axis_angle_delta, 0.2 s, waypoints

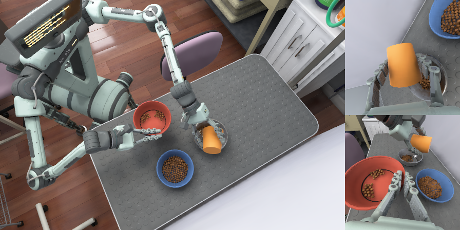R 594 -180 968, 67 55 -49, 55 -82 -15, 6. L 808 -120 955, 70 -36 -62, -71 -27 -65, 73. Camera 734 -391 1779, -13 35 -93, 93 37 1

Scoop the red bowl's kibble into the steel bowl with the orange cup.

right position: -0.1 0.0 0.1; rotation: 0.94 0.32 0.11 0.2; gripper: 0.1
left position: -0.1 -0.1 0.1; rotation: -0.15 0.79 0.59 0.2; gripper: 6.6
